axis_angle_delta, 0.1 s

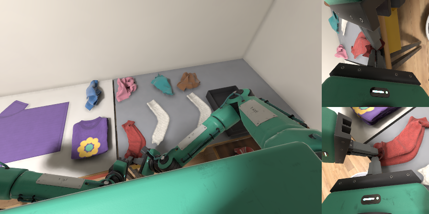R 326 62 820, 39 66 -64, 87 -50 1, 0. L 338 92 818, 66 -36 -66, -58 32 -75, 4. Base. Head -12 54. Camera 126 -15 1512, 57 -12 -81, -21 -98 0

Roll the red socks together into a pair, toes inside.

right position: -0.1 -0.1 0.2
left position: 0.0 0.0 0.0; rotation: -0.52 0.68 0.52 0.1; gripper: 0.2
base: 0.0 0.0 0.0
